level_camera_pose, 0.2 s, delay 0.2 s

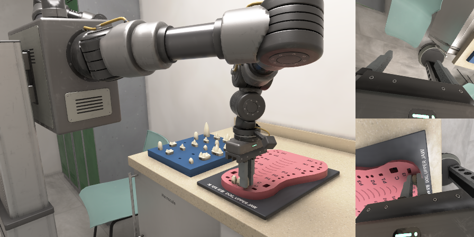R 167 345 692, 0 100 0, -80 0 -60, 12. L -360 132 1416, 0 100 0, 65 0 -76, 110. Base. Camera 400, -1 23 97, 100 5 0
R542586423500600500420500440012 L410533604500600500565500424110 B500500500

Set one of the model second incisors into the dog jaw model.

R542588423500600500420500440000
